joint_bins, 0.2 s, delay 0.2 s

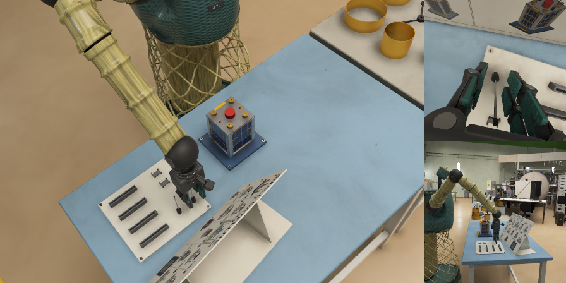R joints 137 31 9 100 -43 -45 7, 748 -403 929, 0 0 -100, 19 -98 0, 36. Torso joints 635. Base. Camera 1339 -562 2056, -53 22 -82, 49 87 -8

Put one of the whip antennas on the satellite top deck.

128 129 129 128 126 127 129 81 127 128 128 128
